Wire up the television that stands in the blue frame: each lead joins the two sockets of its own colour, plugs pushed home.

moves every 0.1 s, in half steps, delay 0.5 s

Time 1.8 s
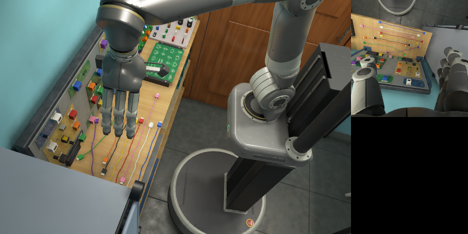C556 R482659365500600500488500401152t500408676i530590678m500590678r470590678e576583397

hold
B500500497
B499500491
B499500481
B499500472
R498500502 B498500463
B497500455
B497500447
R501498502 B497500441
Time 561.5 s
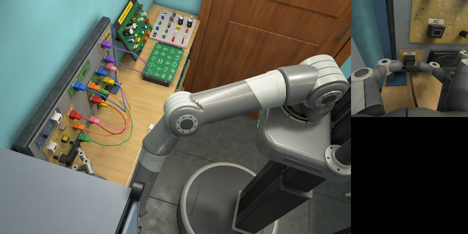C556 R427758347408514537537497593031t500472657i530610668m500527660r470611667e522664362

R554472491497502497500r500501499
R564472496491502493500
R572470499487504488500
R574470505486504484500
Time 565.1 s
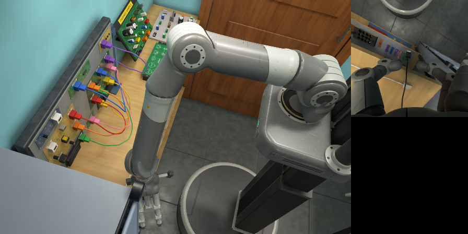C556 R502780345510599502513501401031t500471658i530625657m500526660r470625657e520621381

R500508500
hold
hold
hold
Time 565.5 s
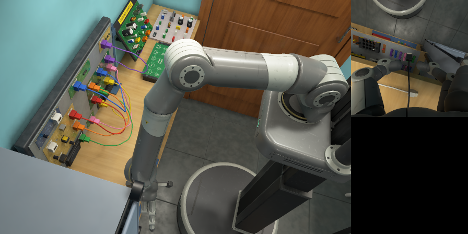C556 R502786345510599505498506400031t500471658i530625657m500526660r470625657e519627372

hold
hold
R503498501
hold
R502500499
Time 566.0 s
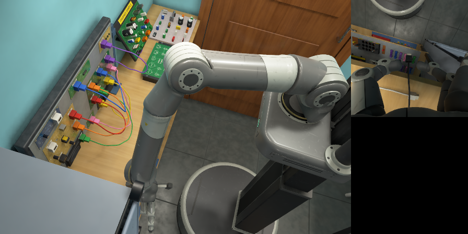C556 R502788344510599505495506400031t500471658i530625657m500526660r470625657e519629371

hold
R500500500
hold
R499506503
R499516503501502497500
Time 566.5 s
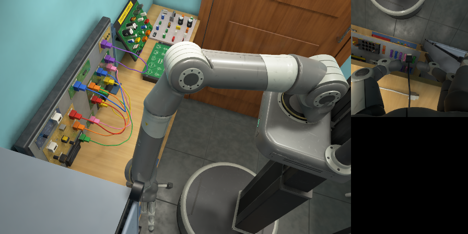C556 R502788345510599505495506400031t500471658i530625657m500526660r470625657e519628371

R497526503
R494532502501502496500
R494530502501502496500
R494526502502502499500
R496522501
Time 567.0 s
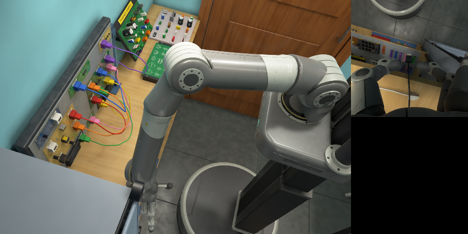C556 R502789345510599505495506400031t500471658i530625657m500526660r470625657e519629371

R498516501
R498510501
hold
hold
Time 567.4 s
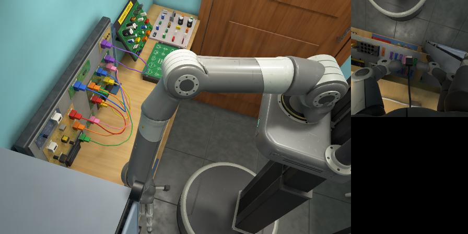C556 R501795345513599506494507400031t500471658i530625657m500526660r470625657e518637372

Rt500501500
Rt500505500m500495500
hold
Rm500495500
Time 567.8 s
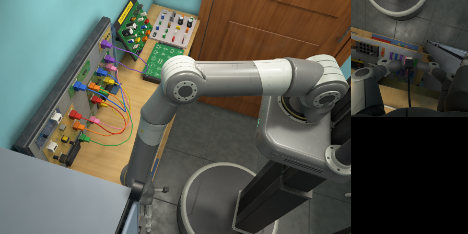C556 R500799345513599507493508401031t500471658i530625657m500526660r470625657e518640372

Rt500503500m500495500
Rt500503500m500495500
Rt500503500m500495500
Rt500504499m500495500
Rt500501499m500499500
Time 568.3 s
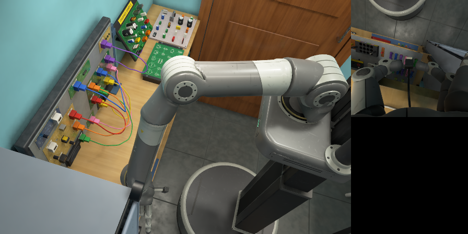C556 R500799345513599507493507401025t500474658i530625657m500523660r470625657e518640371

Rm500498499r500499501
Rt500502498i500496503m500495497r500495505
Rt500504498i500492507m500492496r500493506
Ri500492507m500493496r500493506
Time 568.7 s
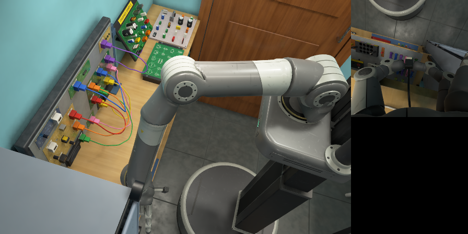C556 R500799345513599507493507401017t500478658i530625657m500518660r470625657e518640371

R500492500499500498500t500505499i500492506m500493497r500492506
R502480499499500496500t500505498i500492506m500493497r500492506
R503468501500500494500i500493505r500492506
R504460501500500494500i500492505r500492505
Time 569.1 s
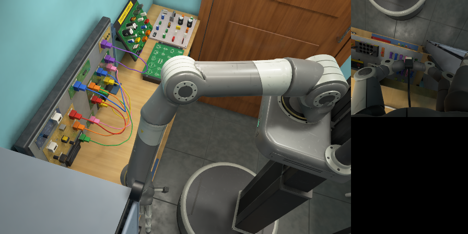C556 R500799345513599507493507401015t500478658i530624658m500516660r470624658e518640371

R506462498500502494500i500493505r500492505
R504468499500502494500i500494504r500492505
R502478499500500494500i500496502r500492504
Ri500501499m500492496r500494503
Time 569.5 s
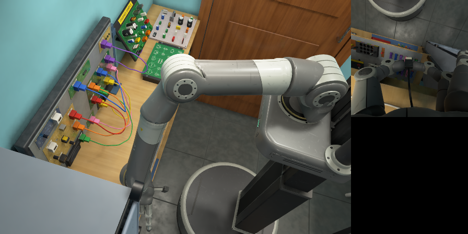C556 R500797345514599506493507400013t500479658i530613666m500516660r470615665e518639373

Ri500500499
Ri500497501r500496502
hold
R500492500500496500500t500510496m500483491r500501499
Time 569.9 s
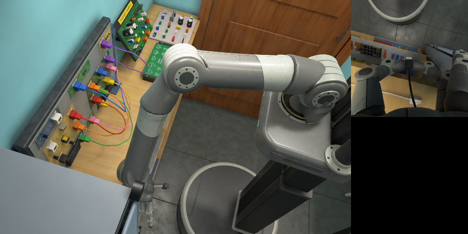C556 R501790345518598506493507401013t500479657i530607671m500516660r470606671e518633376

R501478502499488498500t500517491m500473482r500503498
R499464503499480496500t500520488i500497501m500469477r500502499
R499456503501472496500t500520488i500496502m500469477r500498501
R499454503501464496500t500521488i500496502m500468477
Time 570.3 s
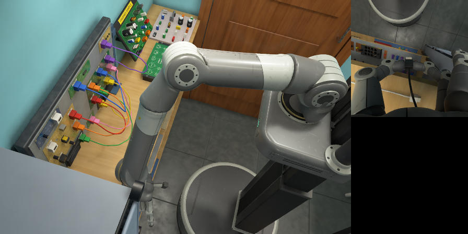C556 R502788345520598506493507401013t500479657i530604672m500516660r470599674e518633377

R499460503500456494500i500497502r500496502
R497464503502448493500t500520488i500497501
R494466507504442494500
R493466505504436494500
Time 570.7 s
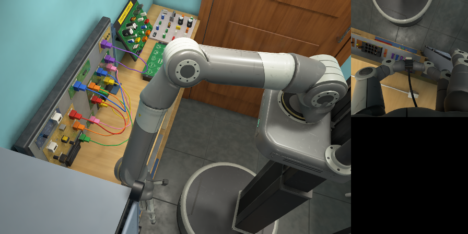C556 R501783345521598507502507400011t500480657i530600674m500515659r470599674e518630378

R491466505506430493500
R489466506508430493500
R487466505509432495500e505484490
R484464504509434495500
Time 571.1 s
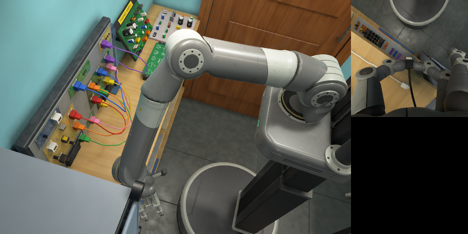C556 R501775346521597513530506405011t500481657i530597676m500515659r470596676e519624379

R480460503511436496500
R472456500513436500500
R467456497515438499500
R460456495515440501500
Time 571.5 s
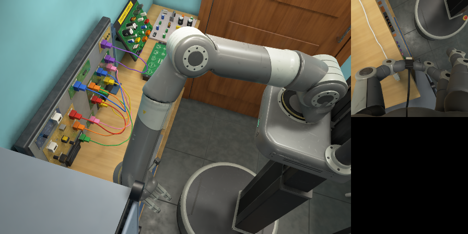C556 R499766348514595528578507438011t500481657i530595676m500515659r470595676e520620376

R456458495517440505500e510476486
R452464496517442506500e507482489
R450470497518446508500e506486487
R444476499519450512500
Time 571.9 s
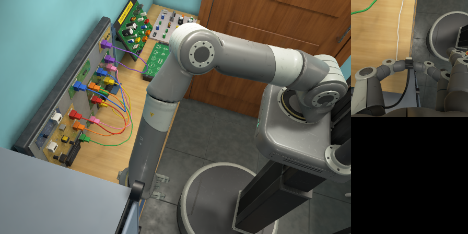C556 R494757349499592539599507485011t500481657i530595676m500515659r470595676e522614373

R441480502521452516500
R436484504524454519500
R429488505525458523500e498516477
R428492507522462526500e495524485
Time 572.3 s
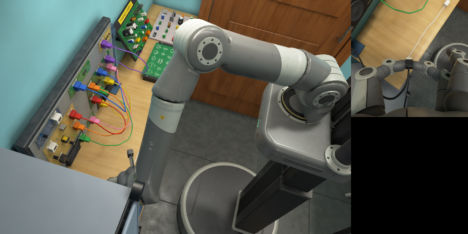C556 R483748348477586545594508532011t500481657i530595676m500515659r470595676e524609370

R428494512519468527500
R432498517516474526500
R432502518513478523500
R437506521509484520500
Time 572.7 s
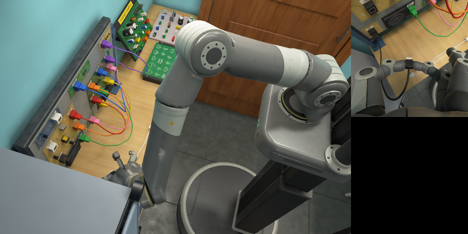C556 R469743348451575545574508567011t500481657i530595676m500515659r470595676e525608366

R444506522509488518500
R453504522505492513500
R460500519503494508500
R470500517
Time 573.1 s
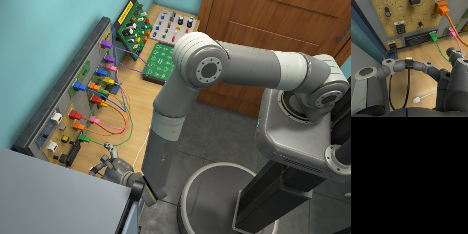C556 R452741350428556540553508584011t500481657i530595676m500515659r470595676e524614363

R480498514501498502500
R488498509
R495500504
hold
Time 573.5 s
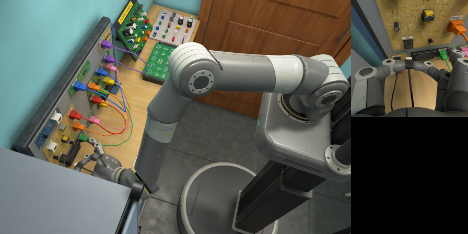C556 R441741353418545536544508590011t500481657i530595676m500515659r470595676e522621363

hold
hold
R496500501503500501500
R492500503505500502500m500467476r500499500
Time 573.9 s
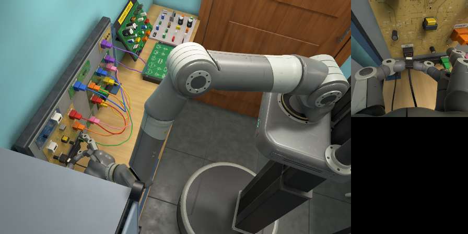C556 R434741357416542534541508591011t500481657i530595676m500515659r470595676e521623364

R491502503
R492500501
hold
R498498501
hold
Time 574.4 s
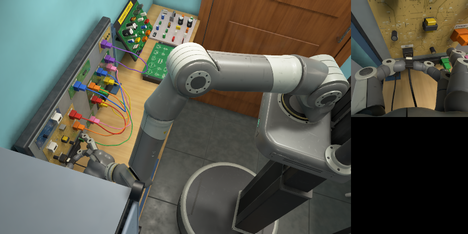C556 R434741357416542535541507591011t500481657i530595676m500515659r470595676e521623364

hold
R496500501
R491500503
R489500504
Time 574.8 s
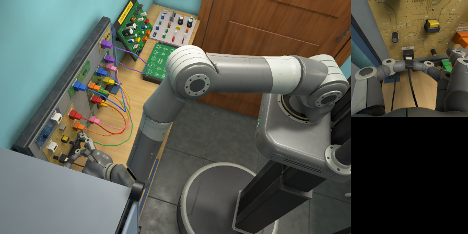C556 R432741357416540535541506591011t500481657i530595676m500515659r470594676e521625364

R485500505
R481500507
R479500506
R475500507t500520488m500467477
R471498508
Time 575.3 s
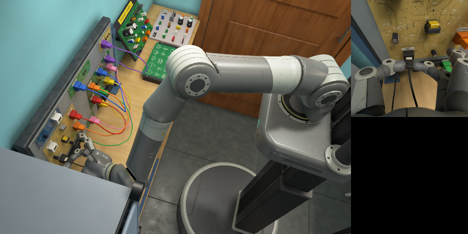C556 R431741357416541535541506591011t500481657i530595676m500515659r470594676e521625364

R469498509
R465498510
R462498512
R461498514
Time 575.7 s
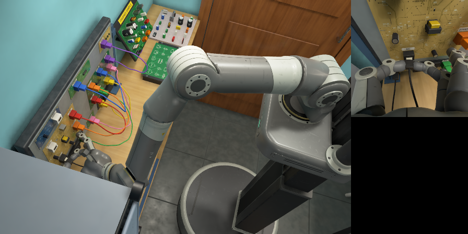C556 R431741357416541535541506591011t500481657i530595676m500516659r470594676e521625364

R462496514
R461496514
R459496515
R465494515t500517492m500466480
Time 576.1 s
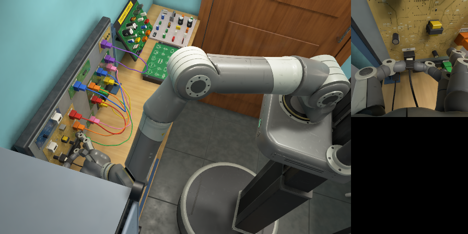C556 R430742357416541535541506591012t500482656i530595676m500517658r470594676e521626364

R483494511
R498494507
R500494506
R498496505
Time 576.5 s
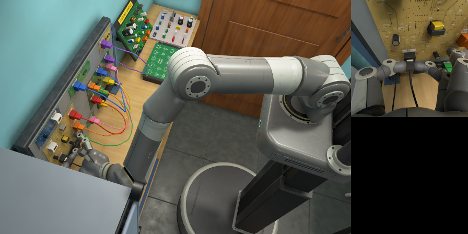C556 R429742357416541535541506591011t500483654i530595676m500517657r470594676e520626364

hold
Rt500519489m500467478
R496496506
R498496505
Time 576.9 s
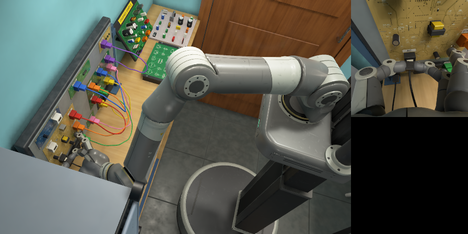C556 R429742358415540535540506591011t500482655i530595676m500516658r470594676e520626364

R499496504
R497496503
R493496505
R489496506
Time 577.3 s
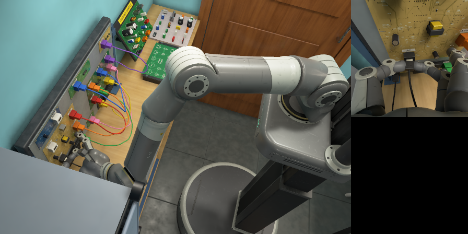C556 R430742358416541535541506591011t500482656i530595676m500516659r470594676e521625364

R486496507
R484496508
R479496508
R477496508
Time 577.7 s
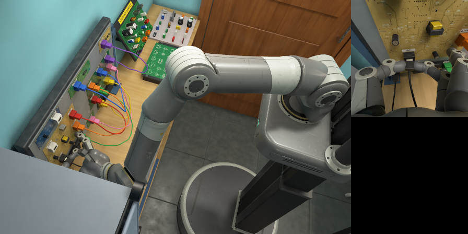C556 R430742358416541535541506591011t500482656i530595676m500516659r470594676e521625364

R474496510
R470496511
R468496512
R464496513
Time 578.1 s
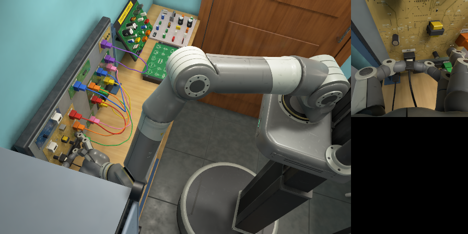C556 R430742358416541535541506591011t500482655i530595676m500516659r470594676e521626364

R462494514
R463494516
R465494515
R483494511
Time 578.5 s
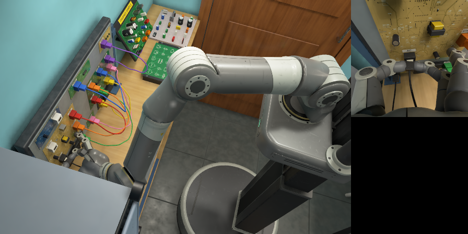C556 R429742358416541535541506591011t500482654i530595676m500516658r470594676e521626364

R500494506
R500494506
R498496505
hold
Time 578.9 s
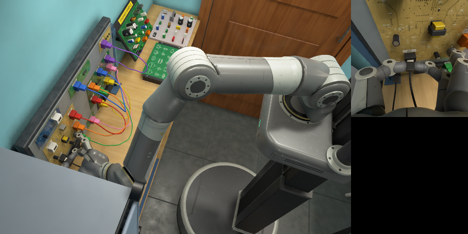C556 R429742357415541534540506591011t500483654i530595676m500517657r470594676e520626364

R496496506
R496496506498500501500
R494496507490494497500
R489498506485490493500
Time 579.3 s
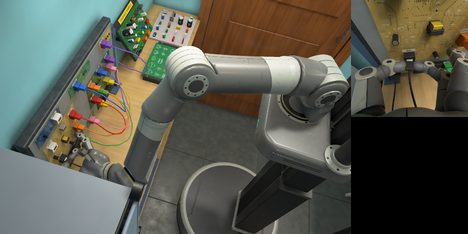C556 R430742358415540535540506591011t500482655i530595676m500516659r470594676e521625364

R486498507489494493500
R484498508
R479498508
R476498509
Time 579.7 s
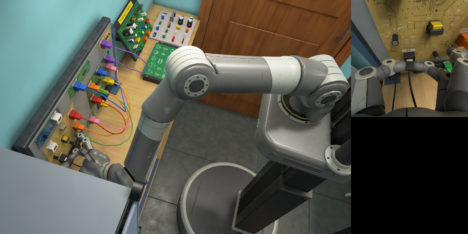C556 R430742358416541535541506591011t500482656i530595676m500516659r470594676e521625364

R474498510
R470498511
R466498512
R462496514
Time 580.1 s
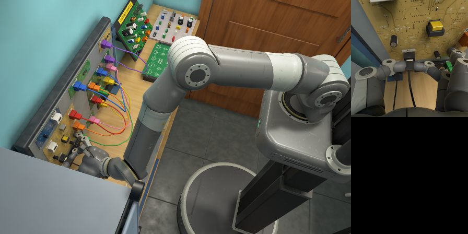C556 R430742358416547528537511592011t500482655i530595676m500516658r470594676e521622368

R459496515
R456496518
R452496520
R450496520t500517492m500466481
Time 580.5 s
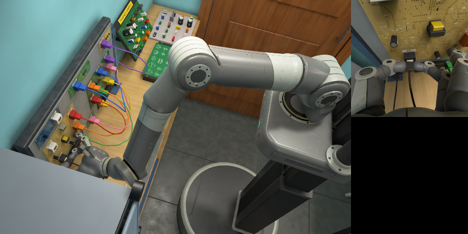C556 R429742358416547528537511592011t500482654i530596676m500516657r470594676e521622368

R450496520
R454496519
R473496514
R491496510
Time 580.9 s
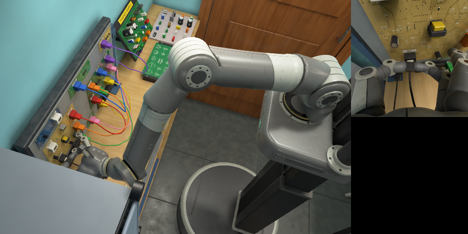C556 R429742357416547528537511592011t500483653i530597675m500517656r470594676e521623368

R495496508
R492496507
hold
hold
R489498506492498503500
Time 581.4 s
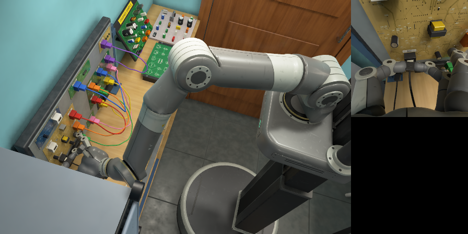C556 R429742357416546528537511592011t500483654i530596675m500517657r470594676e521623368

R489500506488496502500
R486500507
R482500509496498501500
R479500508
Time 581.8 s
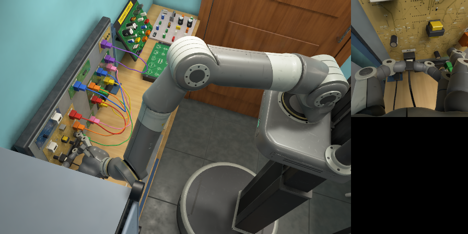C556 R430742358416546528537511592011t500482655i530595676m500516658r470594676e521622368

R476500509
R471500508
R467500510
R465500510
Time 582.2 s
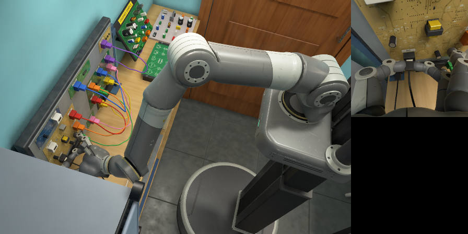C556 R430742358415547525535515592011t500482656i530596675m500516658r470594676e521621370

R462500512
R458500513
R454498515
R451498518
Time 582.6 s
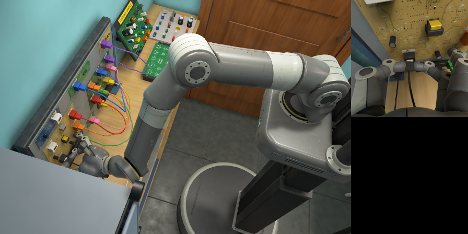C556 R429742358415547525536515592011t500482655i530596675m500516657r470594676e520622370

R447498519
R444498521
R442498521
R442498521
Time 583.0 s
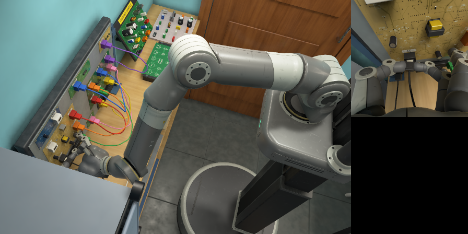C556 R429742357415547525536515592011t500482654i530597675m500516657r470594676e520622370

R446498522
R468498516
R488498509
R492498507
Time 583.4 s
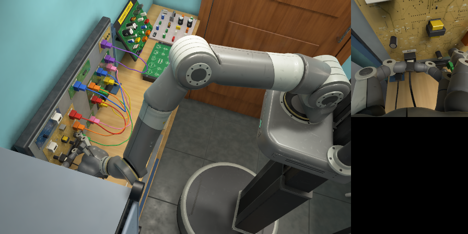C556 R429742357415547526536515592011t500483653i530598674m500517656r470594676e520623370

R489498506
hold
hold
R493500505t500516492i500497502m500471484r500499500
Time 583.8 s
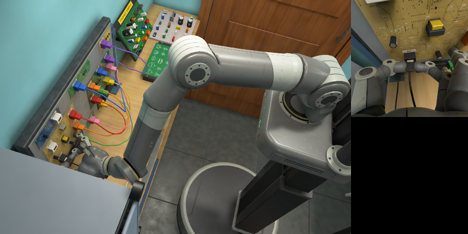C556 R429742357415546526536515592011t500483654i530598674m500517656r470594676e520622370

R501500502t500513495i500496502m500475488r500498501
R512500498500500500500t500510496i500496502m500480491
R524502491t500508496m500484493
R538502486t500508496i500499500m500486493r500501500
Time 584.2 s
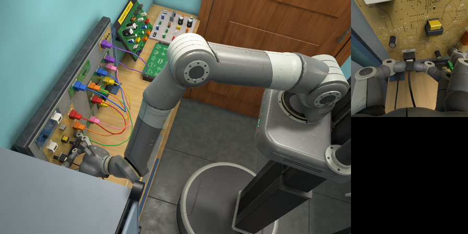C556 R429742358415547525535516592011t500482655i530597675m500516657r470594676e520621371

R547500483499502498500t500507496i500501500m500487493
R545498483501508496500t500506497m500488493
R548500480499514492500m500489494
R556498478498518490500t500505498
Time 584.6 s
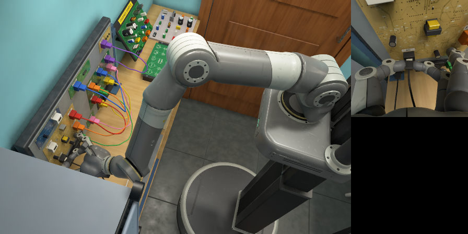C556 R430741357415546525536515592012t500480658i530593677m500516660r470593677e521621370

R560496478498520488500
R563498479495522485500m500490495e509480484
R564500483493526481500e509478490
R569504492489530476500t500505498e508476499
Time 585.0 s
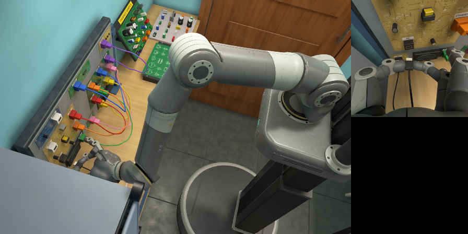C556 R441742354417549528539514591012t500480657i530594677m500516660r470594677e522618367

R573506495482534473500e507474512
R574510499477540472500e504476522
R573512501475544473500e500484530
R566514499477546479500e498494529
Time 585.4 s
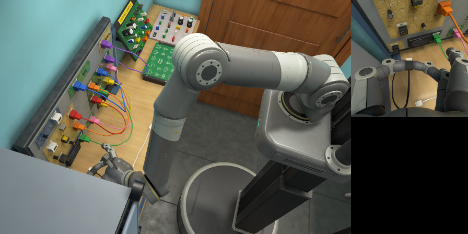C556 R453741349426556537552513584012t500480657i530594677m500516660r470594677e524614362

R558518500479550484500
R554526502481554488500
R551534500481558490500
R548540502483560494500
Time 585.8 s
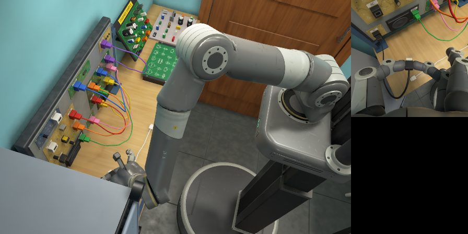C556 R472743348452575545577511563013t500480657i530594677m500516661r470594677e525608364

R542542504483562495500
R539546503484564497500e487532522
R532544501487564500500e487534522
R525542497488564502500
